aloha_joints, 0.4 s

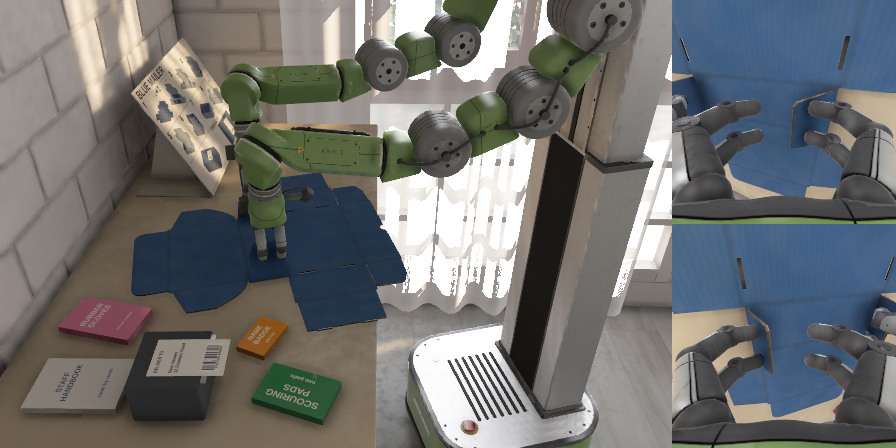R joints -5 25 41 29 158 114 59, 626 -76 57, 0 27 -96, -1 96 27, 46, tips 18 -31 131, 18 31 130, -18 31 130, -18 -31 130. L joints -6 27 28 44 56 -119 -41, 621 69 50, 0 -28 -96, 0 96 -28, 46, tips 18 31 130, 18 -31 130, -18 -31 130, -18 31 130. Torso joints 753. Base. Camera 698 1085 754, -17 -82 -55, -98 22 -2
[-0.111, 0.467, 0.493, 0.766, 0.986, -2.081, -0.712, 0.36, 0.018, 0.031, 0.130, 0.018, -0.031, 0.130, -0.018, -0.031, 0.130, -0.018, 0.031, 0.130, -0.095, 0.432, 0.717, 0.509, 2.762, 1.990, 1.023, 0.37, 0.018, -0.031, 0.131, 0.018, 0.031, 0.130, -0.018, 0.031, 0.130, -0.018, -0.031, 0.130, 0.753, 0.000, 0.000, 0.000]

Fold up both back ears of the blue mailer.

[-0.170, 0.526, 0.382, 0.712, 0.891, -1.907, -0.778, 0.36, 0.018, 0.030, 0.130, 0.018, -0.031, 0.130, -0.018, -0.031, 0.130, -0.018, 0.031, 0.130, -0.094, 0.422, 0.751, 0.470, 2.776, 1.970, 1.029, 0.36, 0.018, -0.030, 0.131, 0.018, 0.030, 0.131, -0.018, 0.030, 0.131, -0.018, -0.031, 0.130, 0.754, 0.000, 0.000, 0.000]
